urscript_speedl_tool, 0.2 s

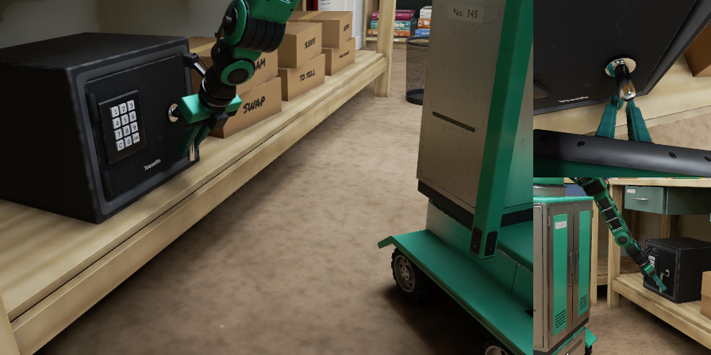R -189 388 1036, -45 77 45, 72 1 70, 17. Camera 678, -1 41 91, 100 3 0

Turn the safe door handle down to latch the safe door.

speedl(in_tool([-0.026, -0.024, -0.016, 0.01, 0.04, 0.15]), a=5)
rq_move(168)
